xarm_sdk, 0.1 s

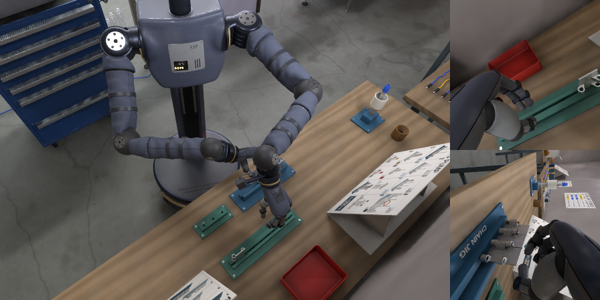R 510 187 102, 56 46 -69, -57 82 8, 7, tips 18 31 106, 18 63 108, 7 43 73, -10 40 64, -22 39 58. L 690 149 124, 3 -17 -98, -91 -42 5, 15, tips 15 -32 124, 23 -62 125, 6 -62 125, -10 -40 66, -22 -39 60. Camera 1023 -75 1051, -55 14 -82, 22 98 1
right.set_servo_cartesian([509.7, 187.1, 102.3, 173.1, 46.1, -150.4])
right.set_gripper_position(60)
right.move_thumb(17.8, 31.2, 105.9)
right.move_index(18.1, 62.7, 107.7)
right.move_middle(6.6, 43.5, 73.2)
right.move_ring(-10.1, 40.0, 64.2)
right.move_little(-21.6, 39.1, 58.4)
left.set_servo_cartesian([690.2, 148.7, 123.5, 177.2, -9.7, -64.5])
left.set_gripper_position(137)
left.move_thumb(15.3, -31.6, 124.2)
left.move_index(23.5, -61.9, 124.9)
left.move_middle(5.8, -62.2, 125.3)
left.move_ring(-9.9, -40.2, 66.0)
left.move_little(-21.6, -38.9, 59.8)

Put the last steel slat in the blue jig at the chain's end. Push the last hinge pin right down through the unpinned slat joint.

right.set_servo_cartesian([536.9, 139.7, 100.7, 172.9, 43.5, -151.3])
right.set_gripper_position(66)
right.move_index(18.1, 62.6, 107.6)
right.move_middle(6.6, 43.5, 73.7)
right.move_ring(-10.1, 39.9, 66.0)
right.move_little(-21.4, 38.9, 59.4)
left.set_servo_cartesian([721.2, 106.2, 124.8, 179.9, -6.0, -64.4])
left.set_gripper_position(133)
left.move_thumb(15.2, -31.5, 124.2)
left.move_index(23.4, -61.3, 124.9)
left.move_middle(5.7, -62.2, 125.3)
left.move_ring(-10.0, -39.8, 65.9)
left.move_little(-21.4, -38.9, 59.8)
